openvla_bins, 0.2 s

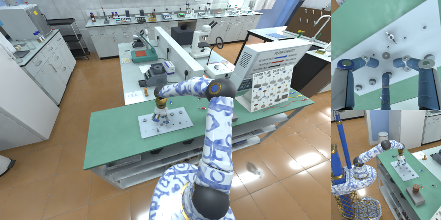R -25 74 844, 0 67 74, -73 -51 46, 35, tips 0 -25 132, 22 13 133, -22 12 132. Base. Camera 732, 0 -67 -74

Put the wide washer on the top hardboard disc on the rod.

127 136 135 128 128 128 63 128 128 128 128 128 128 128 128 128 128 128 128
